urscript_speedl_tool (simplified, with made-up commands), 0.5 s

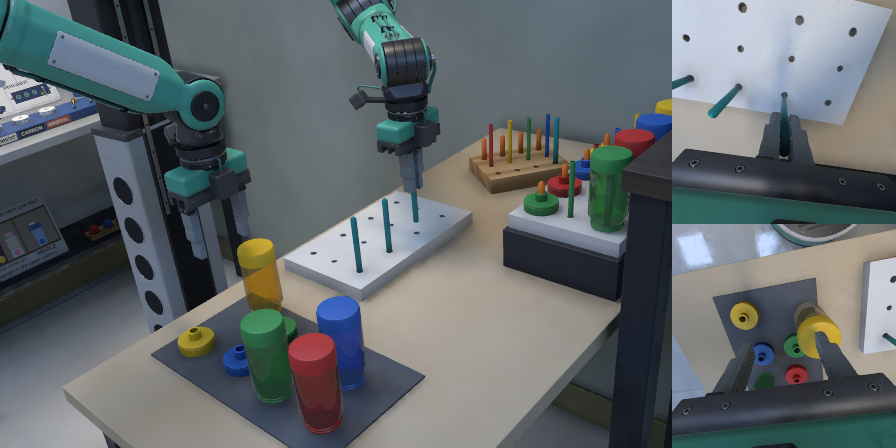R -222 472 905, 0 100 -1, 69 0 73, 70. L 75 505 1099, 1 100 -1, 68 0 73, 9. Base. Camera 626, -5 46 89, 99 11 0

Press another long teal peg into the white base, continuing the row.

right: speedl(in_tool([0.000, 0.000, 0.000, 0.00, 0.00, 0.00]), a=5)
right: rq_move(93)
left: speedl(in_tool([0.003, 0.002, 0.046, 0.00, 0.00, 0.00]), a=5)
left: rq_move(255)
set_base([0.000, 0.000, 0.000])
